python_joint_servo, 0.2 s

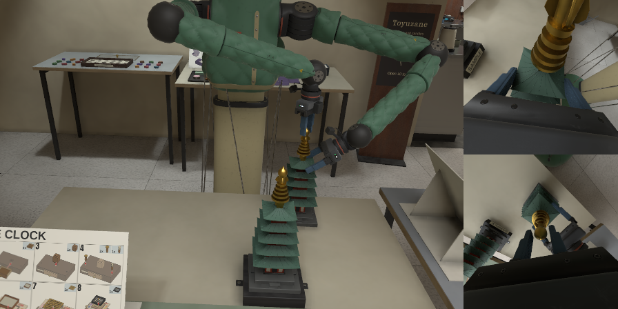R joints 96 3 -108 109 90 -72 -126, 534 237 368, -1 0 -100, -78 63 0, 33. L joints 63 73 -99 119 129 -34 -86, 535 257 236, -2 -82 -58, -100 3 -1, 92. Torso joints 840. Base. Camera 1816 -12 889, -90 -1 -44, -2 100 3
right.servo_j([1.681, 0.053, -1.877, 1.901, 1.576, -1.249, -2.203])
right.gripper.move(0.033)
left.servo_j([1.094, 1.283, -1.733, 2.078, 2.245, -0.599, -1.503])
left.gripper.move(0.092)
torso.move(0.840)
base.move(0.000, 0.000, 0.000)

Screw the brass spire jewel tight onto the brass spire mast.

right.servo_j([1.677, 0.056, -1.875, 1.899, 1.576, -1.246, -2.247])
left.servo_j([1.096, 1.283, -1.734, 2.078, 2.242, -0.601, -1.498])
left.gripper.move(0.088)
